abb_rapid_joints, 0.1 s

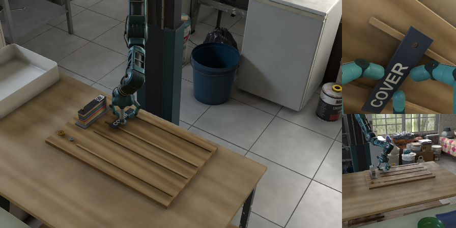R joints -30 22 61 -31 -104 -57, 439 148 32, 1 5 -100, 9 99 5, 39, tips 0 -31 136, 22 13 135, -22 13 136. Torso joints 841. Base. Camera 1698 1014 1326, -69 -35 -64, -48 88 3
MoveAbsJ [-29.6,22.1,61.0,-30.7,-103.8,-57.1], vmax, fine, tool0;
g_MoveTo 38.9;
Set_thumb [0.0,-31.5,136.3];
Set_index [22.4,13.0,135.4];
Set_middle [-22.5,13.0,135.6];
Set_torso [841.2];
Set_base [0.0,0.0,0.0];

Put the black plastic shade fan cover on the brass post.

MoveAbsJ [-29.5,21.3,67.4,-31.3,-108.4,-59.7], vmax, fine, tool0;
g_MoveTo 24.2;
Set_thumb [0.0,-28.4,135.5];
Set_index [20.2,12.2,134.2];
Set_middle [-20.4,11.8,134.2];
